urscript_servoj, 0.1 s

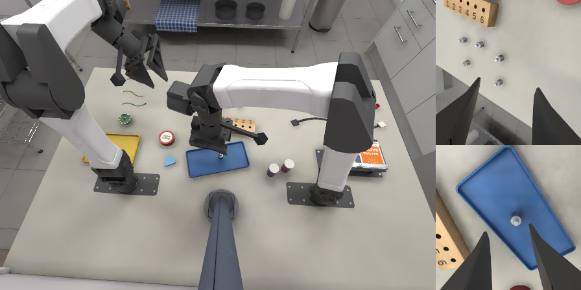R joints 71 20 90 71 91 -9, 169 -6 82, 0 -2 -100, -99 17 -1, 45. L joints -2 7 93 77 55 -3, 332 212 165, 5 -57 -82, 5 82 -57, 60. Camera -98 4 624, 44 3 -90, 6 -100 0
servoj([1.2426, 0.3450, 1.5756, 1.2338, 1.5803, -0.1600]) # right
rq_move(103) # right
servoj([-0.0275, 0.1246, 1.6265, 1.3495, 0.9641, -0.0472]) # left
rq_move(52) # left

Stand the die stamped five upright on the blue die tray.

servoj([1.2238, 0.3102, 1.5756, 1.2720, 1.5803, -0.1783]) # right
rq_move(86) # right
